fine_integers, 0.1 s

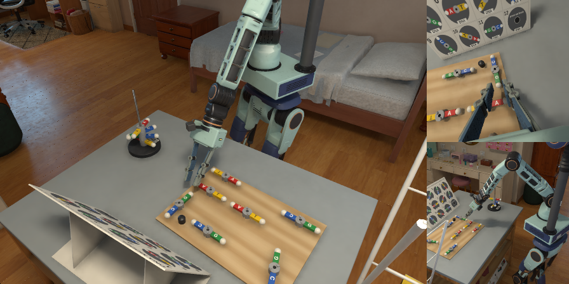R 569 300 923, 52 17 -83, 33 -94 1, 26. Base. Camera 892 942 1641, -42 -66 -63, -84 55 -2
56906,30044,92257,-28869,-5007,-8702,2599,0,0,0

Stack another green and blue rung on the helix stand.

57594,30595,91368,-28849,-4954,-8772,2599,16,-1,-1
